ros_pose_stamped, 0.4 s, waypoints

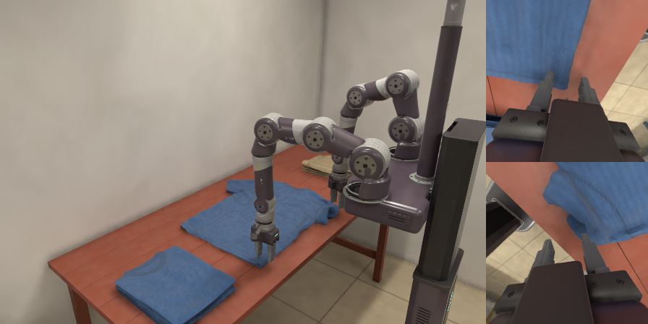R 313 -219 887, -1 0 -100, 85 -52 -1, 48. L 388 242 841, -1 0 -100, -100 -1 1, 44. Base. Camera -267 1204 1690, 57 -73 -38, -79 -61 -2
right_pose: {position: {x: 0.3127, y: -0.2191, z: 0.8867}, orientation: {x: -0.872, y: -0.490, z: 0.003, w: 0.002}}
right_gripper: {position: 0.0483}
left_pose: {position: {x: 0.3879, y: 0.2424, z: 0.8409}, orientation: {x: 0.709, y: -0.705, z: -0.001, w: 0.003}}
left_gripper: {position: 0.0443}
base: {forward: 0.0000, left: 0.0000, turn_left: 0.000}

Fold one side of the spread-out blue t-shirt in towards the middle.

right_pose: {position: {x: 0.3234, y: -0.2197, z: 0.8554}, orientation: {x: -0.735, y: -0.678, z: 0.003, w: 0.001}}
right_gripper: {position: 0.0377}
left_pose: {position: {x: 0.3875, y: 0.2431, z: 0.8357}, orientation: {x: 0.709, y: -0.705, z: 0.000, w: 0.003}}
base: {forward: 0.0000, left: -0.0001, turn_left: 0.000}
